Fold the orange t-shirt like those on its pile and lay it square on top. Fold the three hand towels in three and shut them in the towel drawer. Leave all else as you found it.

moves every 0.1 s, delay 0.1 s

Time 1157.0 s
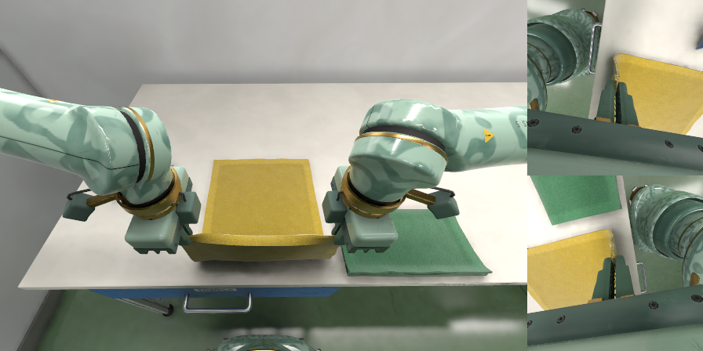C552 R535596288500600498501498400004e607546296 L468597287500600498499502600004e397531294 E500552

hold
hold
hold
L500499500
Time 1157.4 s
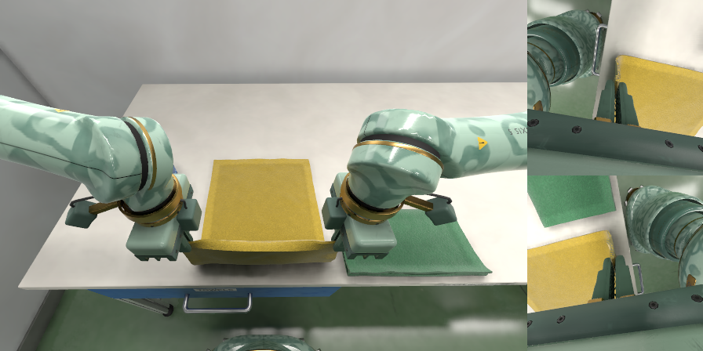C552 R535597288500600497501497400004e607546296 L468597287500600497499503600004e397531294 E500552

hold
hold
hold
R500500499499500500500
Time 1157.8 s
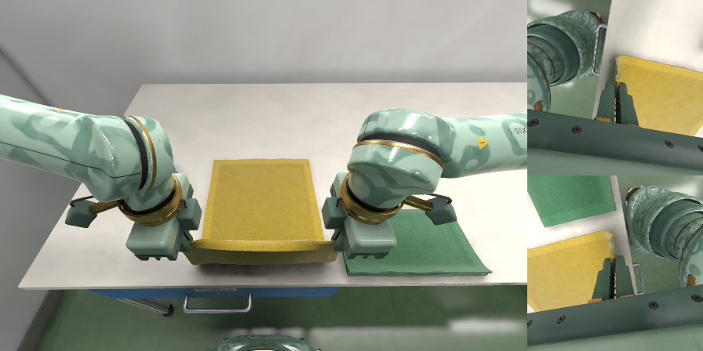C552 R535597288500600497501497400004e607546296 L468597287500600497499503600004e397531294 E500552

hold
hold
hold
hold
R500505502497500500500 L500505502496500500500
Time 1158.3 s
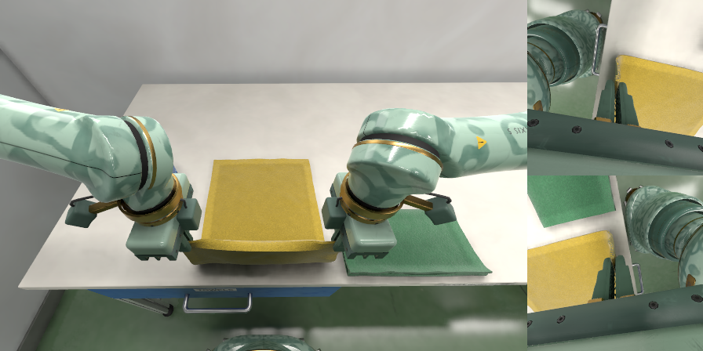C552 R535597288500600496501496400004e607546296 L468597287500600497499503600004e397531294 E500552

R500511504494500500500 L500511504493500500500
R500514506493500500500 L500514506493500500500
R500514506493500500500 L500514506493500500500
R500512508493500500500 L500512508493500500500
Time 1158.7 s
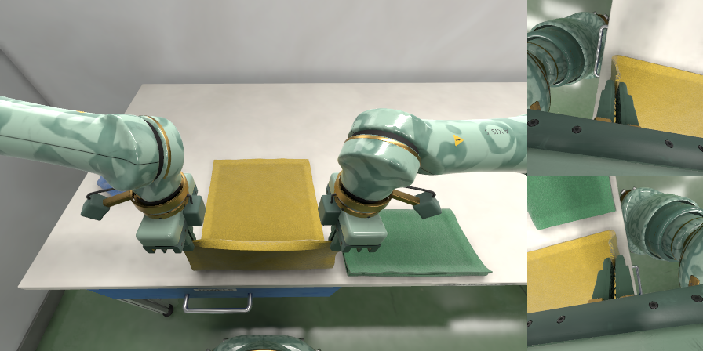C552 R535602290500599487501487401004e607550295 L468603289500599487499513599004e397536294 E500552

R500511511494500500500 L500511511494500500500
R500510512494500500500 L500511513495500500500
R500511512494500500500 L500511512494500500500
R500511512494500500500 L500510512494500500500
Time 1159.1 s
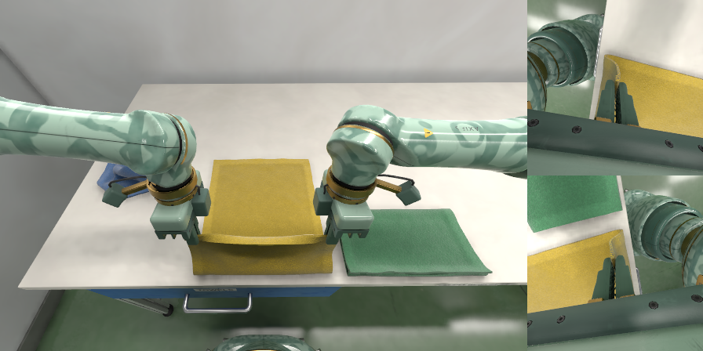C552 R535607295500598478501478402004e606552295 L468608294500598478499522598004e398540295 E500552

R500511513494500500500 L500510513494500500500
R499510513495500500500 L500510512494500500500
R499510512495500500500 L500511512495500500500
R500511512495500500500 L500511512495500500500
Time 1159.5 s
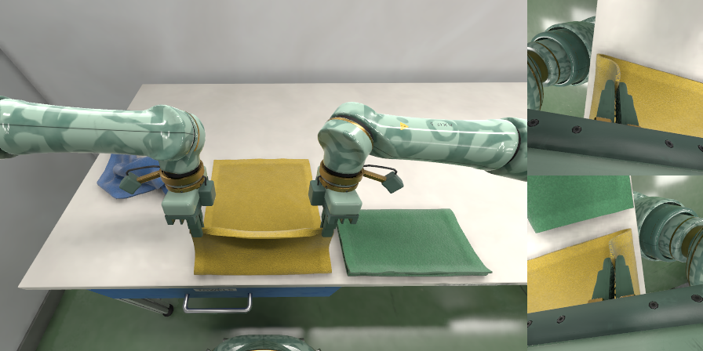C552 R535612301500595470501470405004e603554296 L468612300500595470499530595004e400544296 E500552

R500512512494501500500 L500511513495500500500
R500512512494500500500 L501512512494500500500
R500511512495500500500 L501512512495500500500
R500512512495500500500 L500512512495500500500
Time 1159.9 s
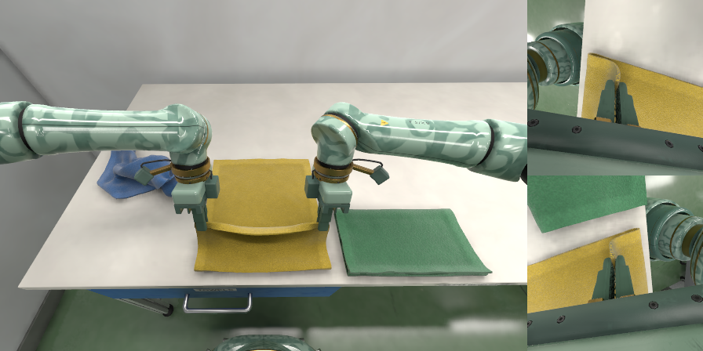C552 R535617306500592462501462408004e600556298 L468618305500593462499538592004e404548298 E500552

R500512512495500500500 L500512512495500500500
R500512512495500500500 L500513511495500500500
R499513511495500500500 L500514511495500500500
R500514511496500500500 L500513511495500500500
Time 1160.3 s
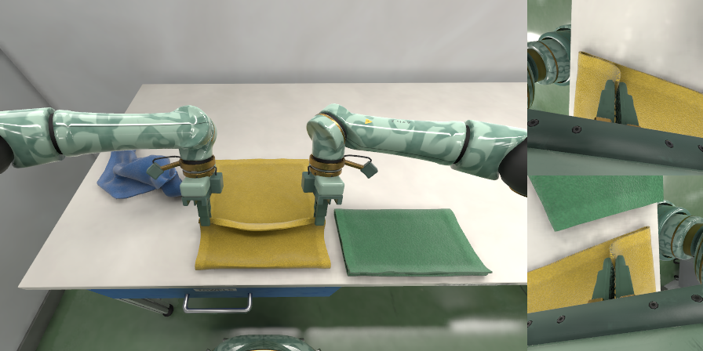C552 R535622311501589455501455411004e595558300 L468623310500589455499545589004e409552300 E500552

R500513510496500500500 L500512510496500500500
R500507506 L500508506498500500500
hold
hold
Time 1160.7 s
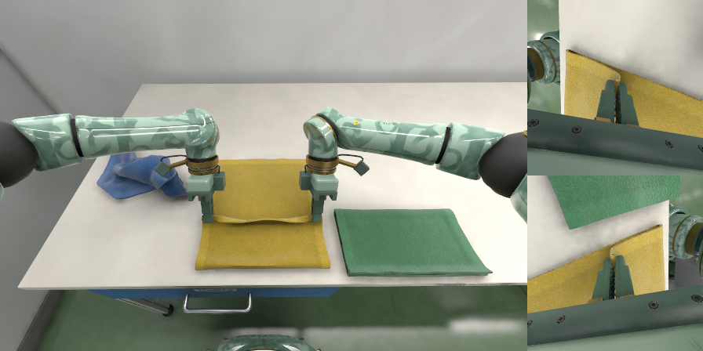C552 R535626314501587452501452413004e592559301 L468627313500587452500548587004e412555301 E500552

hold
hold
R500500500500500500524 L500499500500500500524
L500499499
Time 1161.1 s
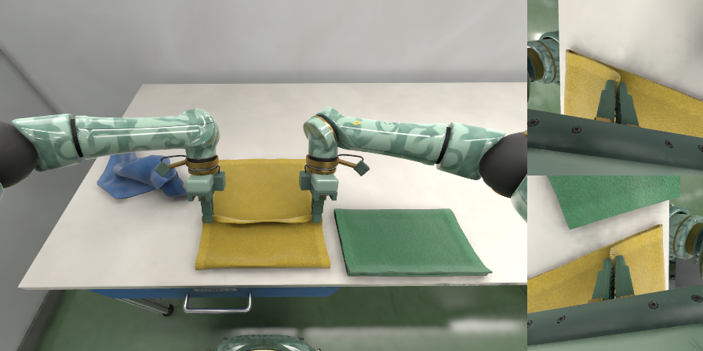C552 R535626314501588452501452412010e592559301 L468627313500588452500548588016e412555301 E500552

hold
hold
hold
hold
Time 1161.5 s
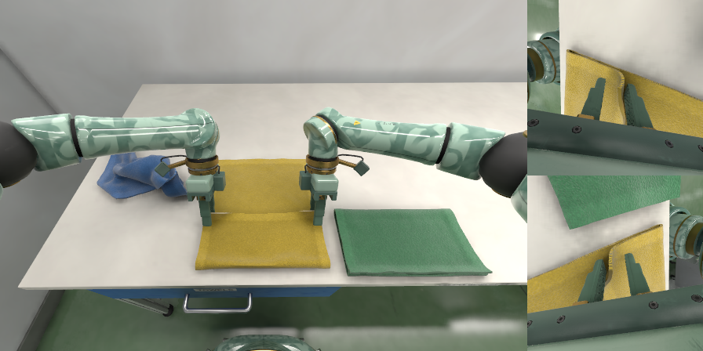C552 R535626314501588452501452412028e592560301 L468627313500588452500548588028e412555301 E500552

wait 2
R500501506504500500500 L501501507504500500500
R500503513509500500500 L501503514509500500500
R500504517511500500500 L500504517511500500500
R500503517511500500500 L500503517511500500500
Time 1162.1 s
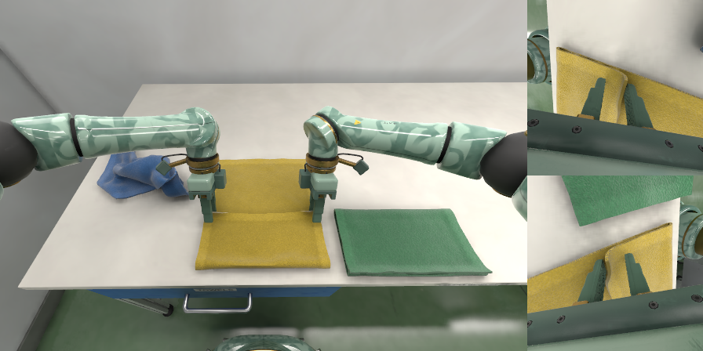C552 R535627319501592461501461408028e592559301 L468628318500592461500539592028e411555301 E500552

R499501519510500500500 L500501519510499500500
R500499522510501500500 L500499522510499500500
R500498523510501500500 L500498523510500500500
R500498521509500501500 L500497521509500500500
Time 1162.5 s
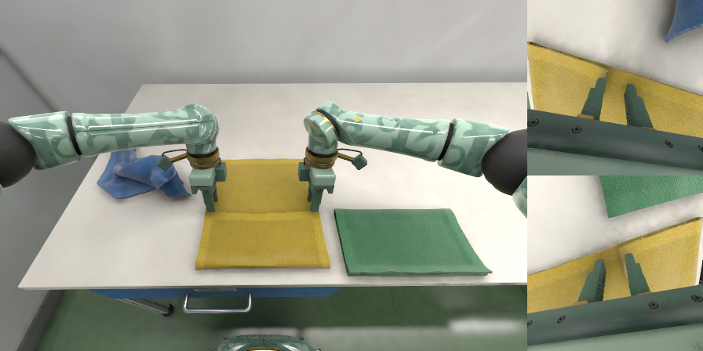C552 R535627328500597474500474403028e592558301 L468628327500597474499526597028e412554301 E500552

R499498513506500500500 L500498513506500500500
R500499504502500500500 L500499504
hold
hold
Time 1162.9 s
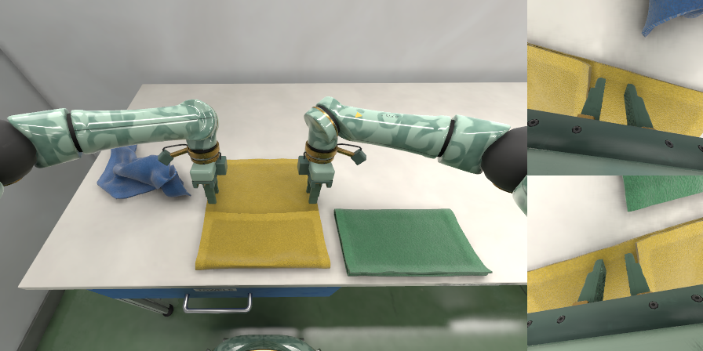C552 R535627331500598479501479402028e592558301 L468628330500598479499521598028e412554301 E500552

hold
hold
R499496512502500500506 L500496512502500500506
R499493524504500500500 L499493524504500500500
R499491530505500500500 L499491529505500500500
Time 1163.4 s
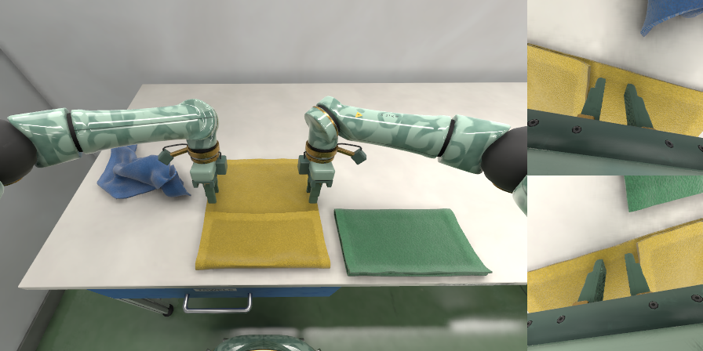C552 R534626335500598481501481402034e590556303 L468627334500598481499519598034e413553302 E500552

R500491530505500500500 L499491530505500500500
R499490529505500500500 L499490530505500500500
R499492529505500500500 L499492529505500500500
R499498532505500500500 L500498531505500499500
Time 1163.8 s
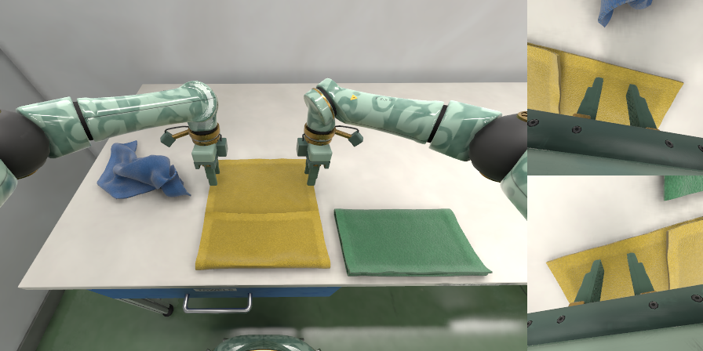C552 R534622347500599487501487401034e584554305 L467623347500599487499513599034e418552304 E500552

R499505533505500500500 L500505533504500500500
R499508534505500500500 L500509535504500500500
R499508532504500500500 L500508532504500500500
R499505520 L500505520
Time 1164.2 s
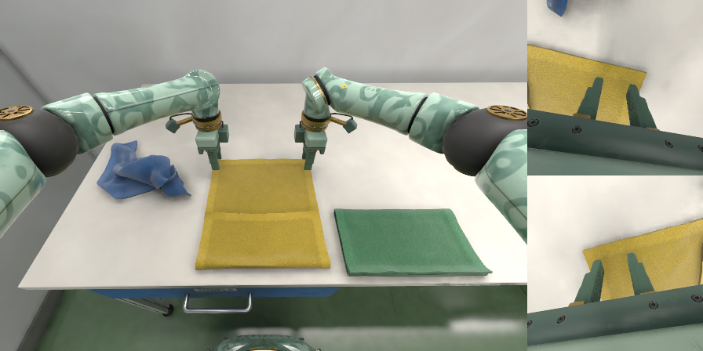C552 R534624361500600493501493400034e572555307 L467625361500600492499508600034e429555306 E500552

L500502507502500500500
hold
hold
R500500500501500500500
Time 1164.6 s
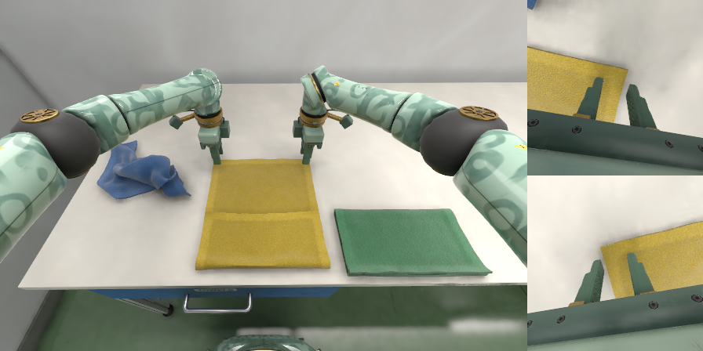C552 R534625365500600494501494400034e570555307 L467626364500600494500506600034e431556306 E500552

hold
R500501500 L500501499
R500505500 L500504499
R500509501 L499508500
